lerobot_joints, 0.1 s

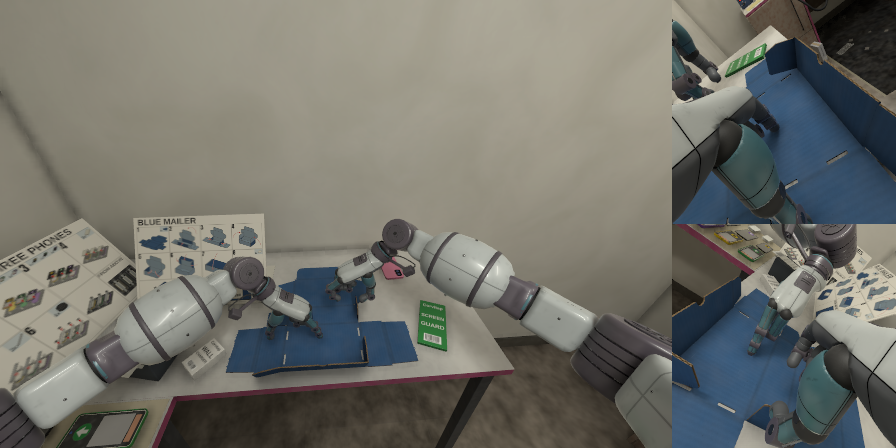R joints 78 35 -64 85 98 -67 -56, 721 -49 90, 0 9 -100, -5 99 9, 33, tips 24 21 138, 24 95 139, 8 54 93. L joints 64 41 -55 95 85 -69 -51, 658 111 18, 0 0 -100, -2 100 0, 85, tips 22 14 151, 22 -129 153, 8 -55 93. Torso joints 503. Base. Head -1 31. Camera 187 -1 675, 86 -1 -52, -1 -100 0
{"right_j1.pos": 78.2, "right_j2.pos": 35.2, "right_j3.pos": -64.4, "right_j4.pos": 84.9, "right_j5.pos": 98.0, "right_j6.pos": -66.9, "right_j7.pos": -55.8, "right_grip.pos": 28, "right_thumb_x.pos": 23.9, "right_thumb_y.pos": 21.3, "right_thumb_z.pos": 137.6, "right_index_x.pos": 23.7, "right_index_y.pos": 94.9, "right_index_z.pos": 138.6, "right_middle_x.pos": 8.4, "right_middle_y.pos": 54.4, "right_middle_z.pos": 93.1, "left_j1.pos": 63.8, "left_j2.pos": 40.6, "left_j3.pos": -54.6, "left_j4.pos": 94.5, "left_j5.pos": 85.1, "left_j6.pos": -68.9, "left_j7.pos": -51.3, "left_grip.pos": 71, "left_thumb_x.pos": 21.9, "left_thumb_y.pos": 13.6, "left_thumb_z.pos": 150.6, "left_index_x.pos": 22.0, "left_index_y.pos": -128.6, "left_index_z.pos": 152.7, "left_middle_x.pos": 8.4, "left_middle_y.pos": -54.6, "left_middle_z.pos": 93.4, "t1.pos": 502.8, "forward.pos": 0.0, "left.pos": 0.0, "turn_left.pos": 0.0, "pan.pos": -0.7, "tilt.pos": 31.2}

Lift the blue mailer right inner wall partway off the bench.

{"right_j1.pos": 76.3, "right_j2.pos": 40.2, "right_j3.pos": -63.5, "right_j4.pos": 91.2, "right_j5.pos": 98.1, "right_j6.pos": -67.1, "right_j7.pos": -54.3, "right_grip.pos": 28, "right_thumb_x.pos": 24.0, "right_thumb_y.pos": 21.4, "right_thumb_z.pos": 137.6, "right_index_x.pos": 23.7, "right_index_y.pos": 95.0, "right_index_z.pos": 138.7, "right_middle_x.pos": 8.3, "right_middle_y.pos": 54.4, "right_middle_z.pos": 93.1, "left_j1.pos": 63.8, "left_j2.pos": 40.0, "left_j3.pos": -55.9, "left_j4.pos": 93.2, "left_j5.pos": 83.7, "left_j6.pos": -69.5, "left_j7.pos": -52.0, "left_grip.pos": 58, "left_thumb_x.pos": 19.3, "left_thumb_y.pos": 6.6, "left_thumb_z.pos": 152.4, "left_index_x.pos": 26.0, "left_index_y.pos": -112.0, "left_index_z.pos": 156.8, "left_middle_x.pos": 8.4, "left_middle_y.pos": -54.6, "left_middle_z.pos": 93.3, "t1.pos": 501.2, "forward.pos": 0.1, "left.pos": 0.0, "turn_left.pos": 0.0, "pan.pos": -0.7, "tilt.pos": 31.1}
